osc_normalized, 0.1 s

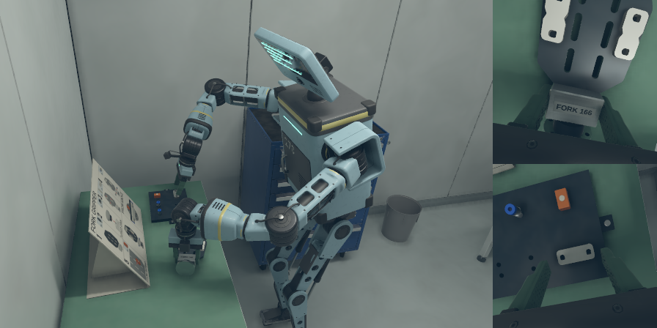R 526 -203 54, 31 -2 -95, -5 -100 0, 67. L 564 208 30, -1 -1 -100, -94 33 1, 60. Camera 734 1199 1008, -30 -81 -51, -95 31 6

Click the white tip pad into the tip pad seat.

[0.014, -0.001, -0.041, 0.000, 0.001, 0.005, -0.22, 0.000, 0.000, 0.000, 0.000, 0.000, 0.000, 0.09]
